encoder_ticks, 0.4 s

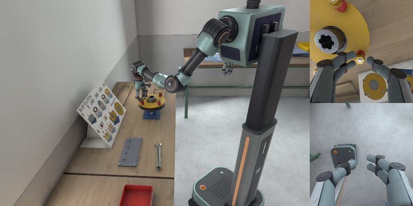R joints -8 28 121 29 -109 105, 362 -322 1040, 0 0 -100, 0 -100 0, 22, tips 0 -20 145, 12 19 146, -12 19 147. L joints 21 22 77 23 -98 -71, 525 380 999, 2 -5 -100, -40 91 -6, 23, tips 0 20 145, 12 -19 146, -12 -20 147. Torso joints 931. Base. Camera -561 1053 1699, 70 -51 -50, -60 -80 -4
1956,2362,3425,2381,805,3238,22,0,-20,145,12,19,146,-12,19,147,2287,2293,2925,2315,931,1246,23,0,20,145,12,-19,146,-12,-20,147,931,0,0,2048

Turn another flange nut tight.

1957,2362,3425,2381,804,3237,22,0,-20,145,12,18,146,-12,19,147,2265,2284,2963,2284,941,1847,22,0,21,145,12,-20,146,-12,-20,147,931,0,0,2048
